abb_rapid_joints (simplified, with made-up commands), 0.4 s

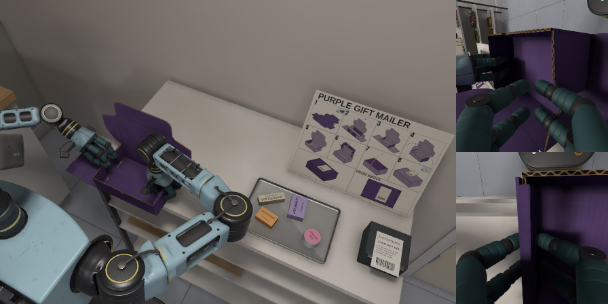R joints 78 31 -89 108 78 -93 -14, 413 -83 37, 0 -9 -100, 0 100 -9, 9, tips 19 -13 128, 19 12 127, -19 12 128, -19 -13 128. L joints 58 72 -75 114 128 -49 -73, 410 129 81, 1 -82 -57, 0 57 -82, 4, tips 19 10 131, 19 -10 131, -19 -10 131, -19 10 131. Torso joints 635. Base. Camera -44 -490 1029, 56 24 -80, 44 -90 3
T_ROB_R: MoveAbsJ [78.3,31.3,-89.2,107.6,77.5,-92.7,-13.8], v10, fine, tool0;
T_ROB_R: g_MoveTo 8.7;
T_ROB_R: Set_thumb [18.9,-13.4,128.0];
T_ROB_R: Set_index [18.6,11.5,127.3];
T_ROB_R: Set_middle [-18.6,11.8,127.9];
T_ROB_R: Set_ring [-18.6,-13.3,128.5];
T_ROB_L: MoveAbsJ [57.9,72.0,-75.4,113.8,127.5,-49.1,-72.9], v10, fine, tool0;
T_ROB_L: g_MoveTo 4.0;
T_ROB_L: Set_thumb [18.9,9.8,130.7];
T_ROB_L: Set_index [18.6,-10.4,131.0];
T_ROB_L: Set_middle [-18.6,-9.8,131.2];
T_ROB_L: Set_ring [-18.6,10.1,131.0];
Set_torso [635.0];
Set_base [0.0,0.0,0.0];

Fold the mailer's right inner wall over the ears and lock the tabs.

T_ROB_R: MoveAbsJ [78.7,36.9,-84.2,111.6,81.7,-90.0,-16.3], v60, fine, tool0;
T_ROB_R: g_MoveTo 7.8;
T_ROB_R: Set_thumb [18.9,-13.0,127.8];
T_ROB_R: Set_index [18.6,11.1,127.1];
T_ROB_R: Set_middle [-18.6,11.4,127.7];
T_ROB_R: Set_ring [-18.6,-12.6,128.2];
T_ROB_L: MoveAbsJ [57.2,71.5,-75.6,113.1,128.1,-48.9,-73.9], v10, fine, tool0;
T_ROB_L: g_MoveTo 9.3;
T_ROB_L: Set_thumb [19.6,15.4,132.3];
T_ROB_L: Set_index [18.6,-9.9,130.7];
T_ROB_L: Set_middle [-18.6,-10.1,131.3];
T_ROB_L: Set_ring [-18.6,21.2,133.9];
